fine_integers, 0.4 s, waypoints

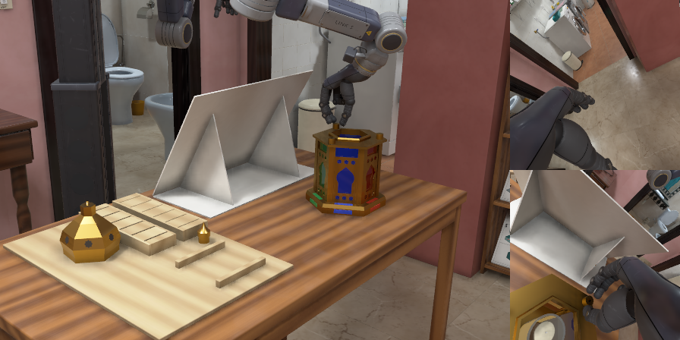R 515 -197 184, 1 1 -100, -71 71 0, 17, tips 15 31 124, 24 63 125, 6 63 125, -10 41 66, -21 39 60. L 244 548 355, 0 0 -100, -50 -86 0, 96, tips 15 12 123, 21 -106 124, 4 -106 125, -13 -107 122, -28 -104 102. Base. Camera 283 -1621 553, 3 94 -33, 100 -3 1
51466,-19744,18381,-12021,28941,77,1712,1523,3076,12413,2374,6282,12478,645,6294,12514,-968,4062,6576,-2148,3922,5973,24425,54804,35468,30317,-8190,-47,9600,1505,1200,12308,2109,-10565,12424,401,-10619,12530,-1254,-10690,12154,-2814,-10437,10222,0,0,0

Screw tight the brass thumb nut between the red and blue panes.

51425,-19604,17707,-18844,25129,-21,1693,1534,3054,12417,2373,6288,12477,643,6236,12510,-968,4059,6530,-2127,3924,5986,24363,54939,35432,30358,-8356,-105,9600,1505,1198,12309,2109,-10565,12424,401,-10619,12530,-1254,-10691,12154,-2814,-10437,10222,6,-5,3
